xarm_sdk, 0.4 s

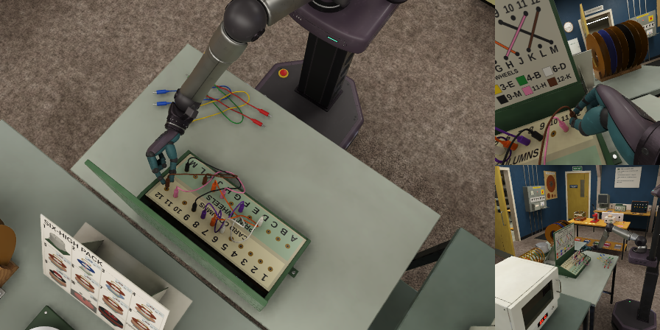R 747 -61 950, 59 67 -45, 81 -51 29, 1, tips 15 36 125, 16 58 126, 7 45 64, -10 42 57, -22 42 52. Base. Camera 912 357 2192, -25 -20 -95, -60 80 -1
arm.set_servo_cartesian([747.4, -60.9, 949.8, 146.9, -57.4, 86.6])
arm.set_gripper_position(6)
arm.move_thumb(15.3, 35.8, 124.6)
arm.move_index(15.8, 58.3, 126.0)
arm.move_middle(6.7, 44.6, 64.4)
arm.move_ring(-10.1, 42.5, 57.1)
arm.move_little(-21.6, 41.5, 51.7)
base.move(0.0, 0.0, 0.0)

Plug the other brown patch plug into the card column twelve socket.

arm.set_servo_cartesian([749.2, -63.3, 942.1, 146.8, -57.4, 86.6])
arm.set_gripper_position(2)
arm.move_thumb(17.3, 43.6, 122.6)
arm.move_index(17.1, 49.5, 123.2)
arm.move_middle(6.7, 44.4, 65.6)
arm.move_ring(-10.2, 42.5, 57.6)
arm.move_little(-21.6, 40.5, 52.7)
base.move(0.1, 0.1, 0.0)
